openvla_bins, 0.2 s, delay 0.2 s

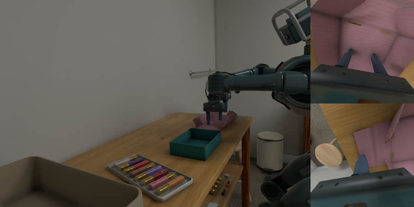R 468 46 1374, 7 98 16, -58 17 -80, 0. L 341 115 1189, 7 99 15, -83 -3 56, 56. Base. Camera 1113, -7 -99 -15

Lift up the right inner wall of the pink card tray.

132 129 133 128 128 128 1 128 131 128 128 128 128 131 128 128 128
